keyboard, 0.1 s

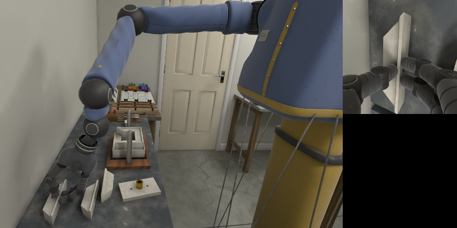R -311 503 582, -42 90 -9, 89 43 18, 2, tips 0 -14 176, 15 10 178, -15 10 178. Camera 551, 3 33 94, 100 -9 0

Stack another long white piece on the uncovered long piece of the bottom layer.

> x2
